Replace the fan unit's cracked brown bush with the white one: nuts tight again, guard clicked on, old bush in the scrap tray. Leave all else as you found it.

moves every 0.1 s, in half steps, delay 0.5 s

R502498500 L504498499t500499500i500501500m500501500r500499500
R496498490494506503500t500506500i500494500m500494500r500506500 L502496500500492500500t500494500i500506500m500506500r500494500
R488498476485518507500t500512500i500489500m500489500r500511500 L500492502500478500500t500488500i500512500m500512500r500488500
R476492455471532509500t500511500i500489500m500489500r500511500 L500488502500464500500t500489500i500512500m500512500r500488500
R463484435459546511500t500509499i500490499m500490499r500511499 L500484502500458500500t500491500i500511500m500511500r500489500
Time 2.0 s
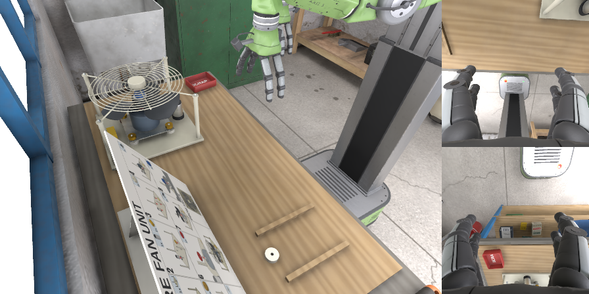C543 R556610514500600500547500411126t518426647i518574647m482574647r482426647e630567525 L528594416500600500453500588126t518574647i518426647m482426647r482574647e603544427

R446470420445558511500t500506500i500489500m500489500r500511500 L498482502500452500500t500494500i500511500m500511500r500489500
R432454412435566511500t500505500i500489500m500489500r500511500 L496482503500448500500t500495500i500511500m500511500r500489500
R427436413426568508500t500506500i500488500m500488500r500512500 L496482503500444500500t500495500i500511500m500511500r500489500
R424420420421568503500t500507500i500489500m500489500r500511500 L498482502500444500500t500493500i500511500m500511500r500489500
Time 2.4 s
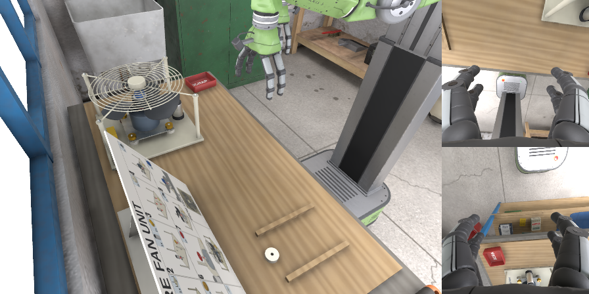C543 R554609511498600495541497409119t518432647i518568647m482568647r482432647e630567525 L527593416500600500447500585119t518568647i518432647m482432647r482568647e603543427

R425404429419564499500t500508500i500489500m500489500r500511500 L498480502500444500500t500492500i500511500m500511500r500489500
R427392439416560496500t500508500i500488500m500488500r500512500 L498480502500444500500t500491500i500511500m500511500r500489500
R433384450411554491500t500508500i500488500m500488500r500512500 L498480502500444500500t500491500i500505500m500505500r500495500
R436376460407550487500t500509500i500488500m500488500r500512500 L498480502500444500500t500491500i500505500m500505500r500495500
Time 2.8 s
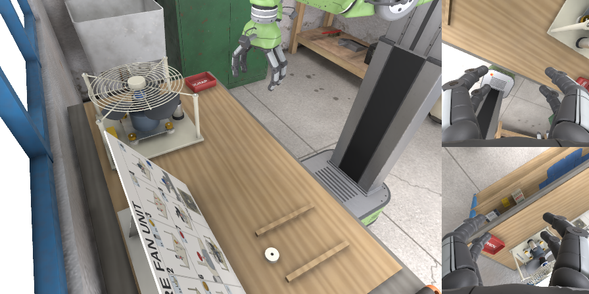C543 R541602492480589459500458409093t518443647i518552647m482552647r482448647e628567525 L526589417500600500419500558092t518556647i518448647m482448647r482552647e602542427

R444372471406542483500t500509500i500495500m500495500r500505500 L498482502500444500500t500492500
R452370482404536482500t500511500i500495500m500495500r500505500 L496480503500444500500t500497500i500510499m500510499r500490499
R460372491403530478500t500512500i500497500m500497500 L498480502500444500500t500484497i500527493m500527493r500473493
R467378499401522476500t500505499i500490498m500490498r500510498 L498482502500444500500t500497499i500502499m500502499r500498499
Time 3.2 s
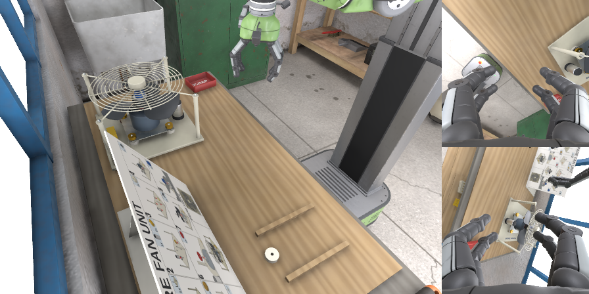C543 R524581477456557431465418455070t518453647i518539647m482539647r482461647e626568525 L525586417500600500402500520070t518547647i518461647m482461647r482539647e600540428

R475384506400516474500t500518495i500471490m500471490r500529490 L498480502498444500500i500491501m500491501r500509501
R478394514400510472500t500503499i500496499m500496499r500504499 L498480502500444500500t500506501
R481408519402506470500t500500501i500508502m500508502r500492502 L498482502500444500500
R484422523401502468500 L498482502500444500500
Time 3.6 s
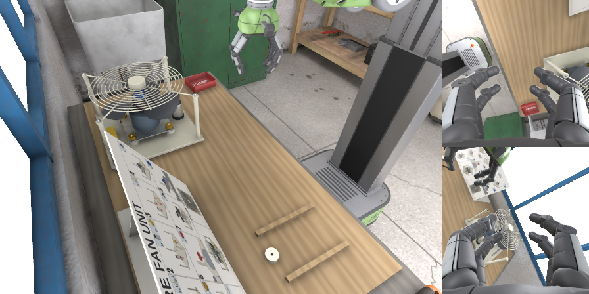C543 R511554472438513422450417526049t518465647i518531647m482531647r482470647e624568525 L524582418500600500402500480054t518538647i518468646m482468646r482532646e599537428

R484436527401498468500 L498482502500448500500i500499500m500499500r500501500
R483452531401494468500 L500484502500452500500
R481470532403494466500 L500486500500458500500
R481484532405492465500 L500486500500464500500
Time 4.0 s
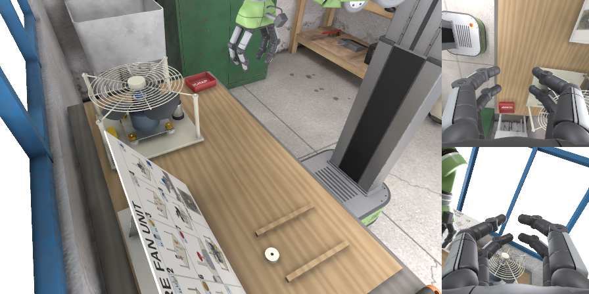C543 R505530474429475434443466575022t518477645i518515643m482515643r482485643e623568524 L522578419500600500418500442054t518535646i518466646m482466646r482534646e597535428

R481502530405492463500 L502490502500476500500
R481518530407492463500
R480536528406494461500
R482550527406498459500
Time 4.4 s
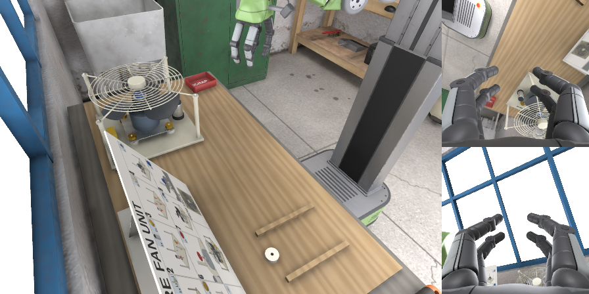C543 R500518481421454458441536572039t518473646i518528646m482528646r482473646e622570524 L521575419500600500445500416056t518536646i518464646m482464646r482536646e596532428

R486566525406502459500
R492580524408506459500
R497594521408510457500
R505606519409514454500
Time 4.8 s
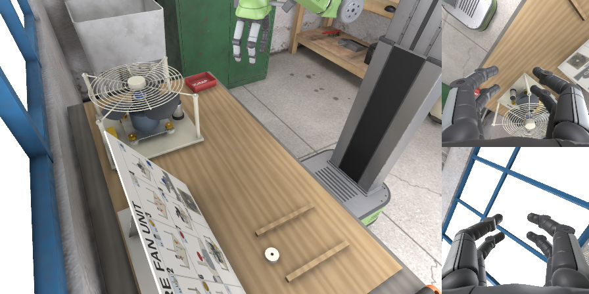C543 R495520488411458485455586525039t518473646i518528646m482528646r482473646e619577522 L521574419500600500458500409056t518536646i518464646m482464646r482536646e595531428

R515612518411522454500
R525618518413528454500
R537620514417534453500
R549622512419540451500
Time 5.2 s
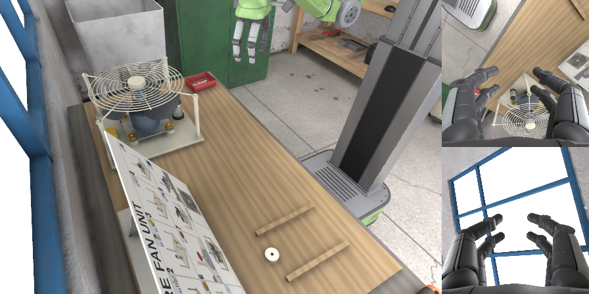C543 R492536494402484507482591462039t518473646i518528646m482528646r482473646e616580520 L521574419500600500457500410056t518536646i518464646m482464646r482536646e595531428

R564616509423546450500
R576612507427552449500
R588602504433558448500
R595592498436564448500
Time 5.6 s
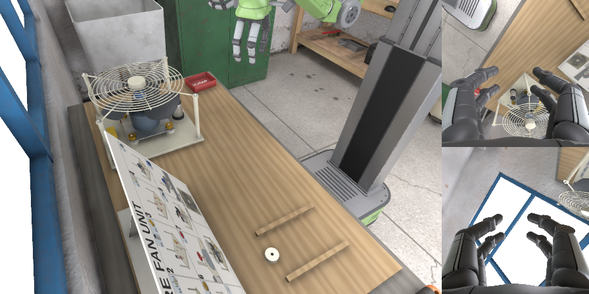C543 R495562499405525520496552415039t518473646i518528646m482528646r482473646e616580519 L521574419500600500457500410056t518536646i518464646m482464646r482536646e595531428

R604576491442568447500
R609562486448570444500
R606546480455566447500
R595530476461562452500e497476505
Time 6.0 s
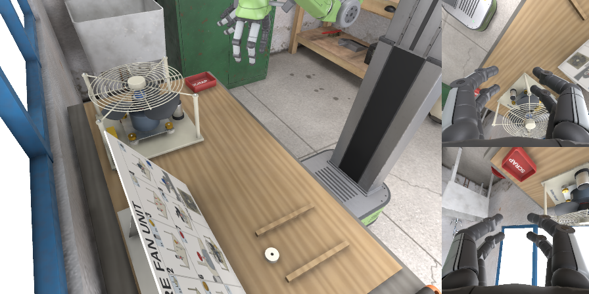C543 R509588500429567523473505404039t518472646i518528646m482528646r482473646e615579518 L521574419501600500457500410056t518536646i518464646m482464646r482536646e595531428

R575514477471550460500e501468504
R556504483481536469500e501468504
R537502490489522482500e500478502
R517500495496510490500
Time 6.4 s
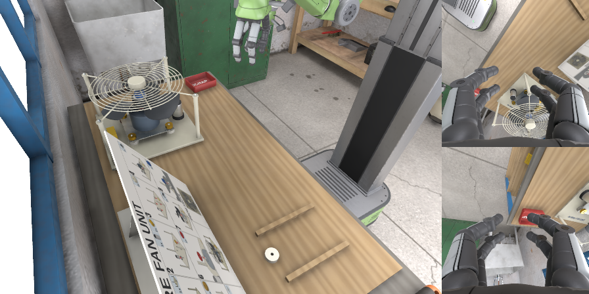C543 R532604498470594514429488431039t518472646i518528646m482528646r482472646e614578518 L521574419501600500457500410056t518536646i518464646m482464646r482536646e595531428

hold
hold
hold
hold
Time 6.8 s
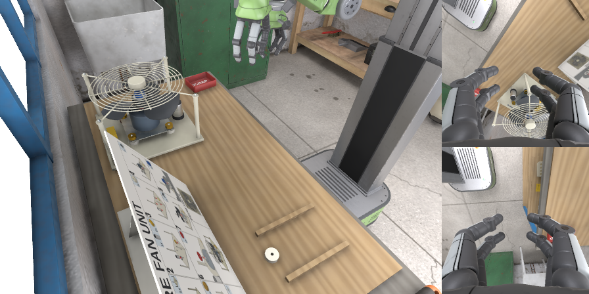C543 R547607493498600501409498459039t518472646i518528646m482528646r482472646e615573520 L521574419501600500457500410056t518536646i518464646m482464646r482536646e595530428

hold
R504498501 L508496499
L510496498
L508496499
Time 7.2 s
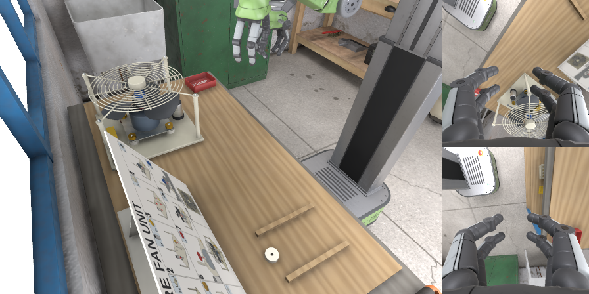C543 R548607492501600500408501461039t518472646i518528646m482528646r482472646e615571520 L521574419501600500457500410056t518536646i518464646m482464646r482536646e595530428

R504498499
hold
hold
R502496500
R502494500 L504494499
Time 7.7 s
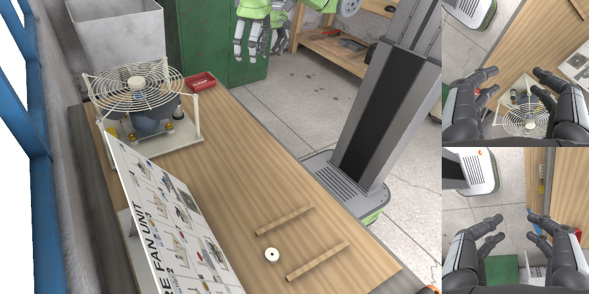C543 R548607493501600500408501461039t518472646i518528646m482528646r482472646e615571520 L522574419500600500457500410056t518536646i518464646m482464646r482536646e596531428

R504494499
hold
L506498501
hold
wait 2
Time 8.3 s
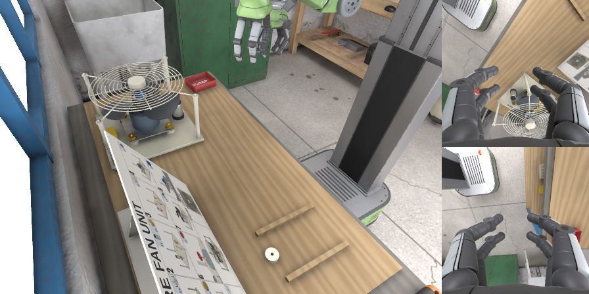C543 R548607493500600500408500461039t518472646i518528646m482528646r482472646e615571520 L521574419501600500457500410056t518536646i518464646m482464646r482536646e596531428

B501499500
B504495501
L504498499 B510488503
B517479505
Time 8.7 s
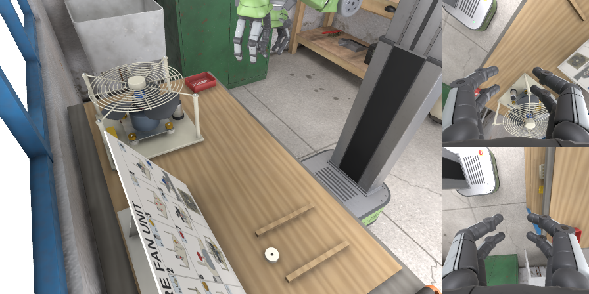C543 R548606493501600500408501461039t518472646i518528646m482528646r482472646e615571520 L522573419500600500457500410056t518536646i518464646m482464646r482536646e596531428

B523471506
B529464508
B534458509
B538453510
B541449511
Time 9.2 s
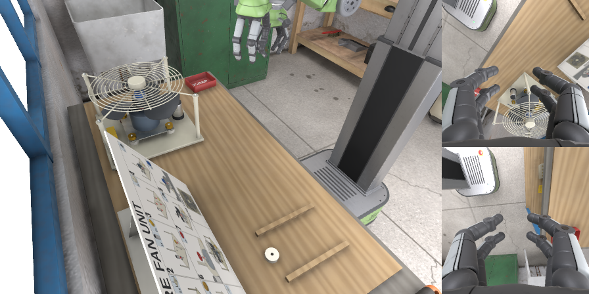C543 R547606493500600500408500461039t518472646i518528646m482528646r482472646e612571521 L520573419500600500458500409056t518536646i518464646m482464646r482536646e593531429

B543447512
B544446512
B545446512
B544447512
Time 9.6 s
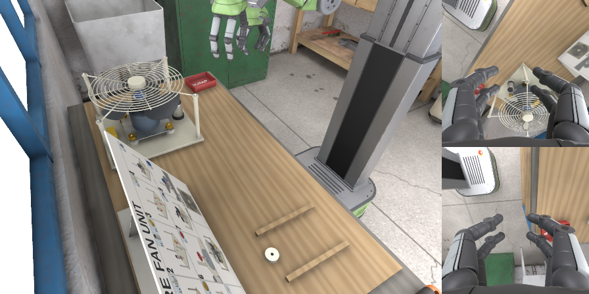C543 R529606498500600500409501459039t518472646i518528646m482528646r482472646e594571526 L504573423500600500460500408056t518536646i518464646m482464646r482536646e578530434

B542448512
B538452511
B535456509
B531462508
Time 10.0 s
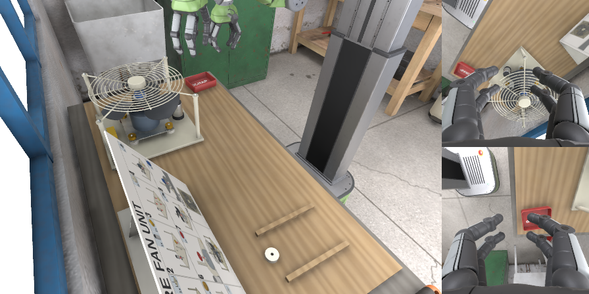C543 R506606503500600500410501456039t518472646i518528646m482528646r482472646e567571535 L483573429500600500462500407056t518536646i518464646m482464646r482536646e553531443

B525469507
B519477506
B513484503
B507492502
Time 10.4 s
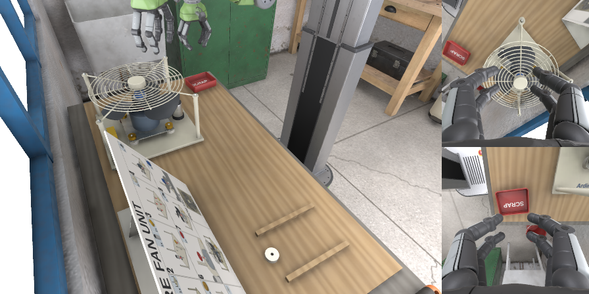C543 R479606509501600500412501453039t518472646i518528646m482528646r482472646e540571543 L458573433501600500466500406056t518536646i518464646m482464646r482536646e529531449

hold
hold
hold
hold
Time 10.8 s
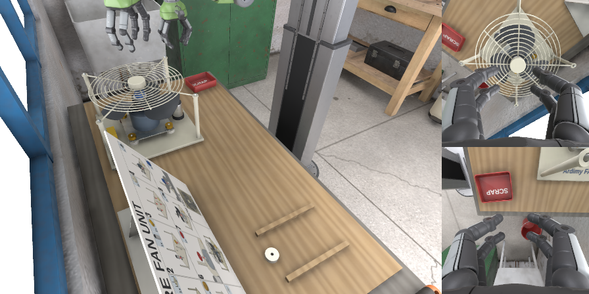C543 R459607512501600500413501451039t518473646i518528646m482528646r482472646e523571547 L441573436501600500468500405056t518536646i518464646m482464646r482536646e514531453

hold
hold
R500506500 L502506500
R504516499e498518498 L506516499e500516498
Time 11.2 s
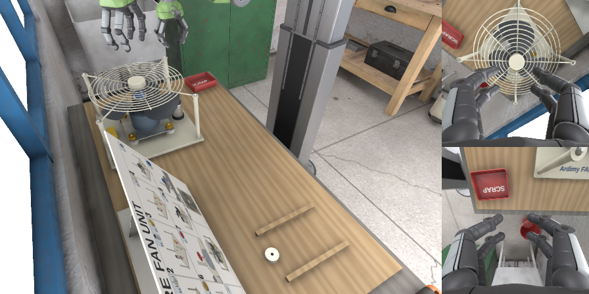C543 R457606512500600500413501451039t518472646i518528646m482528646r482472646e521571547 L439573436500600500468500405056t518536646i518464646m482464646r482536646e512531454

R506532501e498534498 L508532501e500532498
R506546501e498546498 L506546501e500542500
R504548499e498548498 L504548499e500544500
R502546500e496548499 L504546499e500544498
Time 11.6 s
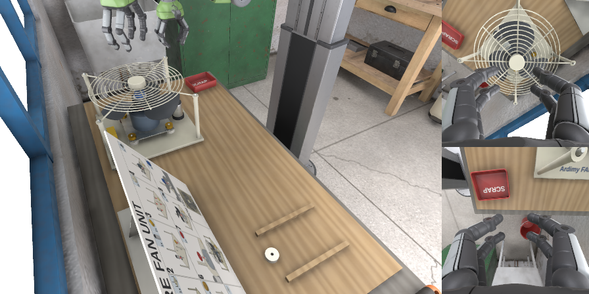C543 R457606512500600500413501451039t518472646i518528646m482528646r482472646e520571547 L440573436500600500468500405056t518536646i518464646m482464646r482536646e512531454

R500542500e496544499 L504542499e500542498
R500542500e498542498 L504540501e498540498
R502542500e498542498 L504540501e498540498
R504536499e498540498 L504536499e498538498
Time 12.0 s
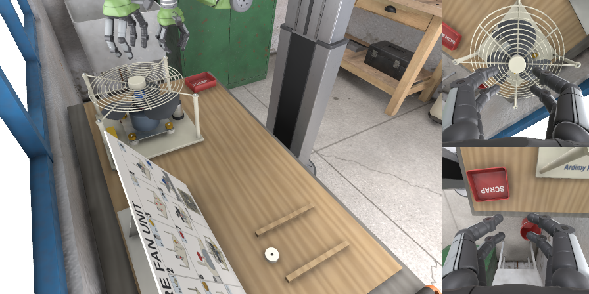C543 R457613512501600500413501451039t518472646i518528646m482528646r482472646e521577547 L439580436500600500468500405056t518536646i518464646m482464646r482536646e512537454

R504524499e495532497 L504524499e496532499
R504510499
L504500501
hold
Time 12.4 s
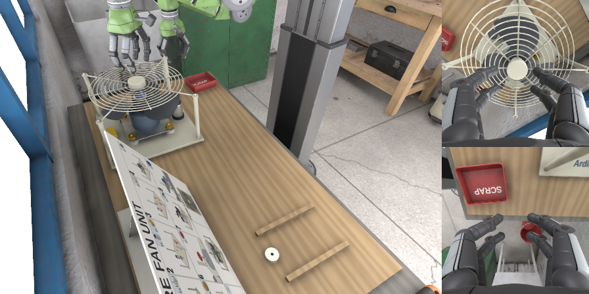C543 R457623512500600500413501451039t518472646i518528646m482528646r482472646e520587547 L439590436501600500468500405056t518536646i518464646m482464646r482536646e512546454

hold
hold
L499518496
L495534495
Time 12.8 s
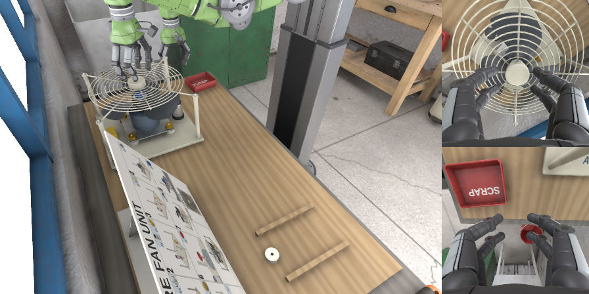C543 R457628512500600500413501451039t518472646i518528646m482528646r482472646e520593547 L439595436501600500468500405056t518536646i518464646m482464646r482536646e512553454

R502500500 L497536496
L500526498t500497500i500503500m500503500r500497500
L502514500t500492500i500508500m500508500r500492500
L504506499t500488500i500512500m500512500r500488500
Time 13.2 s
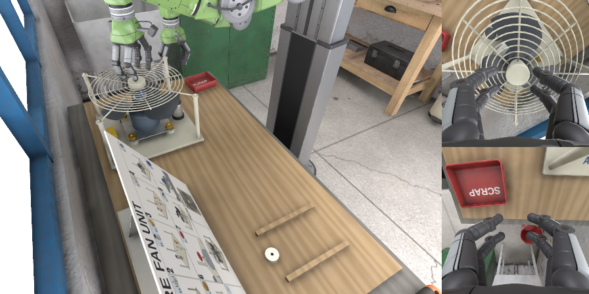C543 R457628512500600500413500451039t518472646i518528646m482528646r482472646e520593547 L439595436500600500468500405056t518536646i518464646m482464646r482536646e512553454

Lt500496499i500506499m500506499r500494499
Lt500483495i500525492m500525492r500473492
Lt500470486i500543478m500542478r500456478
Lt500461478i500552465m500552465r500448465
